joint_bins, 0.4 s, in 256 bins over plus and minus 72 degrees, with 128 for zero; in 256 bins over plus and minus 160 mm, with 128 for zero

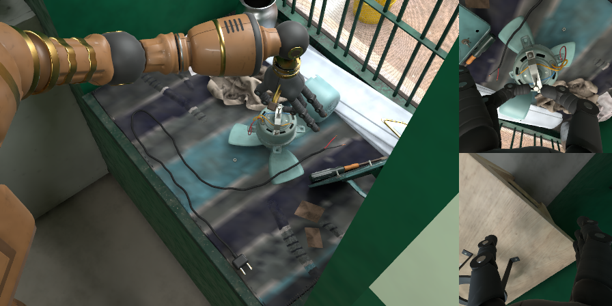R joints 26 0 89 0 -115 -90, 579 -237 276, 0 0 -100, 0 100 0, 126, tips 0 -75 145, 23 74 147, 0 74 147, -23 74 147. L joints 17 43 60 41 -85 -39, 487 617 169, 0 0 -100, -95 33 0, 14, tips 0 17 129, 23 -101 130, 0 -15 131, -23 -102 129. Torso joints 888. Camera 445 -69 1093, -6 51 -86, 99 11 0

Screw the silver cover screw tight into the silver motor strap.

128 128 128 128 128 128 255 128 128 128 128 128 128 128 128 128 128 128 128 128 128 127 128 128 206 27 128 128 128 128 127 127 128 128 128 128 128 128 128
